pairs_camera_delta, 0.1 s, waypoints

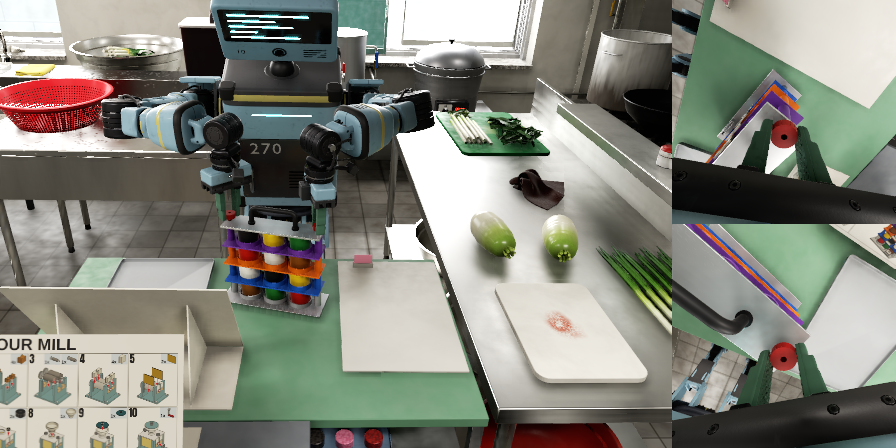R -259 -27 1394, -2 88 48, -75 30 -59, 27. L -41 5 1352, -4 88 47, 27 46 -85, 27. Base. Camera 1733, 3 -88 -47

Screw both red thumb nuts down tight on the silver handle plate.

R: position x=+0 y=-1 z=+0 rotation rx=-0.9 ry=+28.5 rz=+15.4 grip=-5 | L: position x=+0 y=+0 z=+0 rotation rx=-0.9 ry=+28.8 rz=+15.6 grip=-4 | base forward=+0 left=+0 turn_left=+0.0
